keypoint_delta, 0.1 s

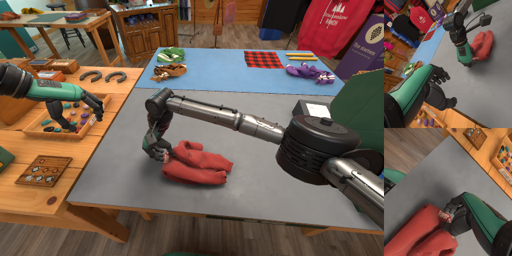R -95 469 311, 42 91 -3, -91 42 6, 30, tips 15 25 125, 22 68 127, 4 71 126, -14 73 124, -30 73 112. L -298 306 314, 0 100 1, -78 0 -63, 52, tips 15 -15 124, 21 -82 126, 4 -83 125, -13 -83 121, -28 -85 109. Base. Head 6 40. Camera 506, -1 73 69, 100 1 0

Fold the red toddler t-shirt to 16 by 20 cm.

R499499500525489499476512502t500486499i499515498m500511499r501509498l502509498 L515504495492501503507501498t500504500i500499500m500500500r500500500l500500500 B500500500
